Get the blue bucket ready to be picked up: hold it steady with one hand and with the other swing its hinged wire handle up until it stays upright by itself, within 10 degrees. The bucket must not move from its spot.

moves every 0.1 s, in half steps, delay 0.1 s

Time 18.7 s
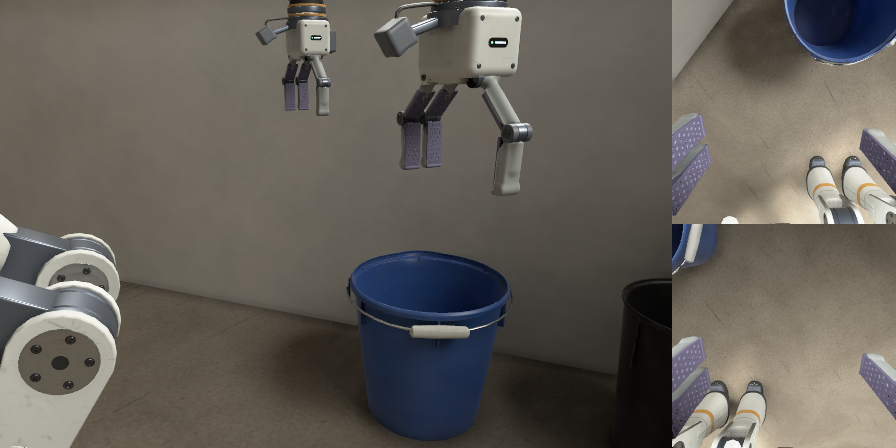C517 R531528372500600500538500408120e497416351 L491521479500600500538501408120e451413459

hold
R500504500 L500506500
R500516500e501514506 L500516500e503514502
R500532500e504528508 L498532499499500502500e512530489
R498548499499500502500e506540509 L494548498499500504500e537548443
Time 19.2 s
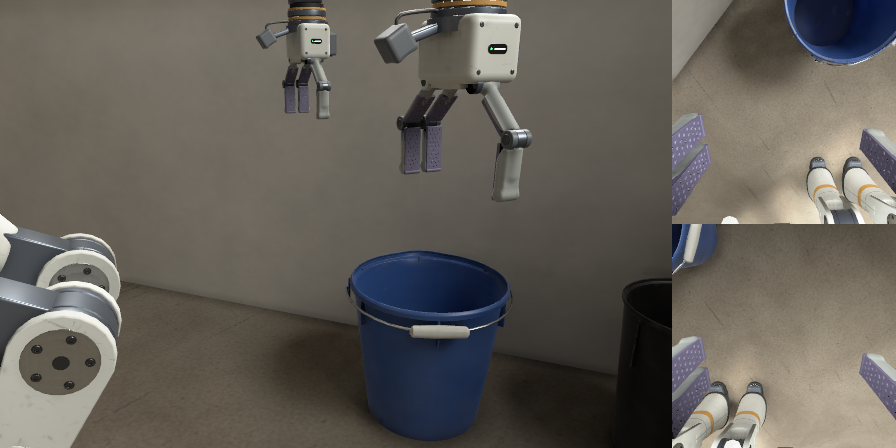C517 R531531372500600500538500408120e497417351 L491523479500600500538500408120e451415459

R498556499e515550496 L497556501e556566407
R498560499499500502500e525556478 L502556501e554576406
R500562500499500504500e526560479 L504550501e541574426
R500568500499500504500e524564493 L503548499e532574442
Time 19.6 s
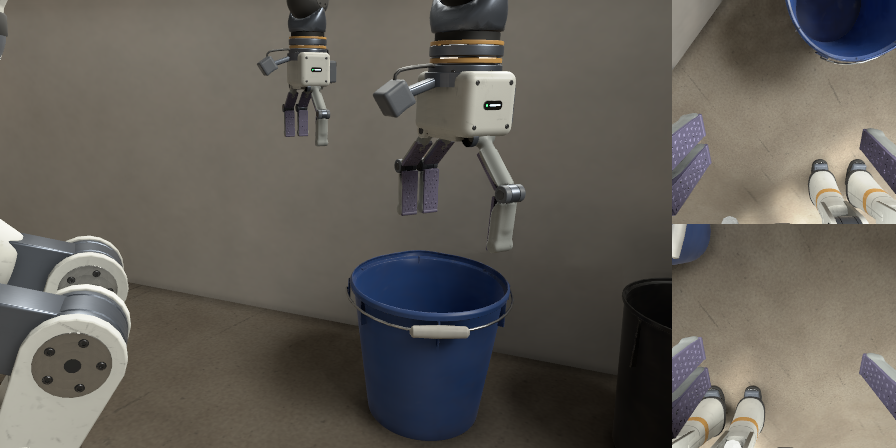C517 R531542372499600499538500408120e500427350 L490534479498600500538501408120e460427446

R500572500498500506500e522566503 L502548501e529572454
R497570501497500505500e521564505 L502554501499500502500e524568473
R497572501497500505500e522566507 L502564501498500503500e523568491
R498568499498500506500e519562508 L502568501e521564502
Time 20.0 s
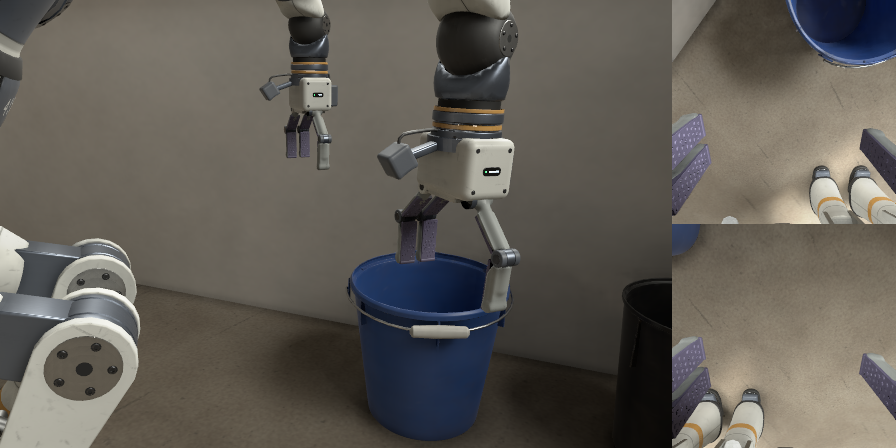C517 R531556372495600498538500408120e505440350 L491545480498600500538501408120e466441437

R499568497498500506500e519562508 L500568500498500506500e520562506
R500564500499500504500e517560507 L501564498498500506500e517560507
R499562502498500503500e517558507 L503564499e517558507
R500550500498500503500e512548503 L502550501498500503500e513550502
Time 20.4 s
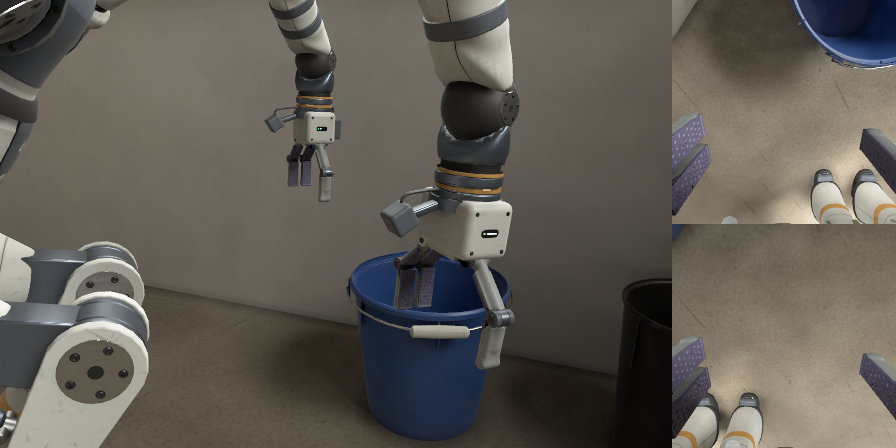C517 R531570371491600497538500408120e509453352 L491559480494600498538501408120e470454438

R500532500e507532500 L500532500e508536498
R500514500e503514499 L500514500
Re500502500
hold
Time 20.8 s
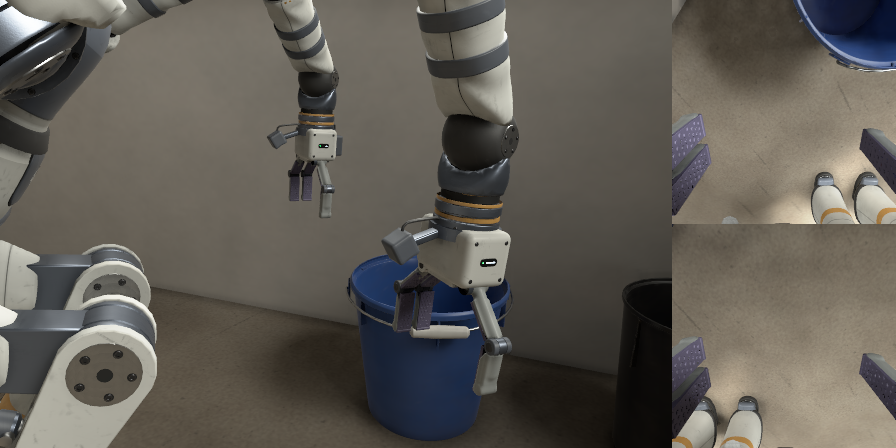C517 R531576371490599496538500408120e511460352 L491564480493600497538500408120e472461438

hold
hold
R505506518509504501495 L509504504500498500496
R512510540516506501486 L520508506501498498489e503506517
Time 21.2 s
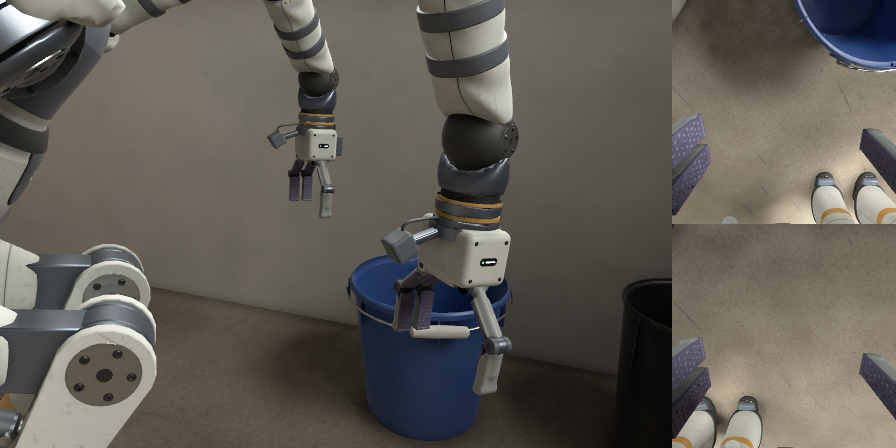C517 R531576372490599496538500408120e511460352 L492564480493600497538500408120e472461438

R516516562525510503500 L529512510502496497500e504508527
R518516576532514503477 L537512513501494496481e502508528
R521520580535516502500 L540514515501494496500
R520518577535516502491 L540514515501494496490
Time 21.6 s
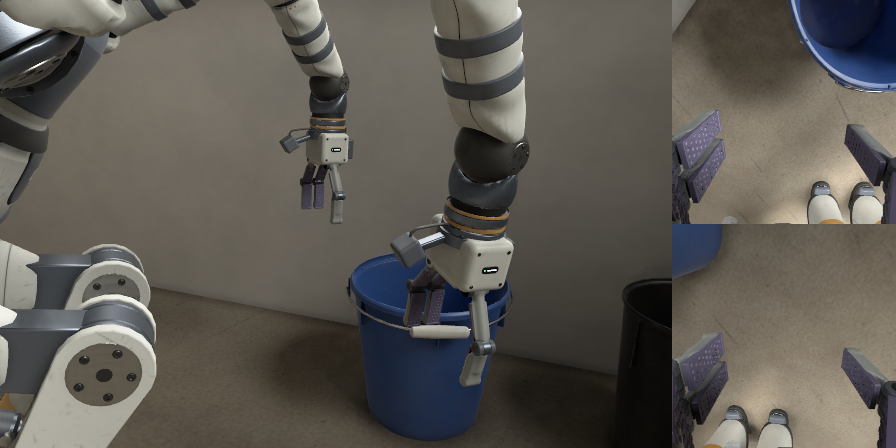C517 R534579385488598515530518406097e515465348 L498567482495600498541500409101e472463442

R518518573538514502500 L540516515502494494500
R519518568538516502490 L543516515502494494489
R516518565538516502500 L541516514502494494500
R514518561538516502490 L540518515502492494488
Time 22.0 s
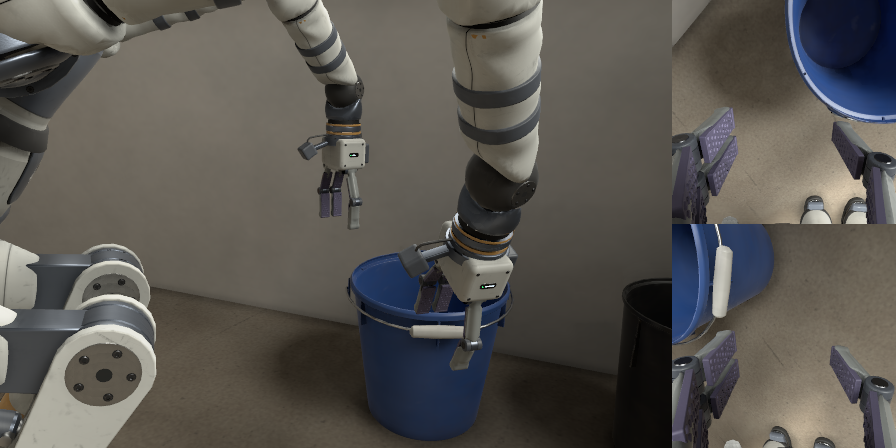C517 R537583399489592539520540411079e519476342 L506570485498600498545500411081e474469445

R513516555538516502500 L540518515503492492500
R511516551538516502495 L540520515501490491484
R510516546538516502500 L539522514501490491500
R509516543539516503500 L537524513501490491490
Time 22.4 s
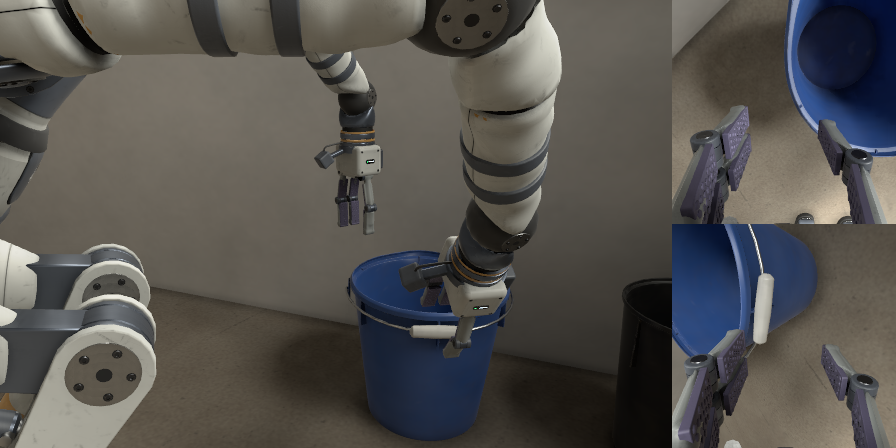C517 R540586411494577563509563423065e521494332 L515574488503600499551498414056e476477450

R508516537539516503500 L534526511504488491500
R507514532538516502500 L529526510504488491500
R506512523533514501500 L522524507502488489500
R505510518529512500500 L513520506501490491500
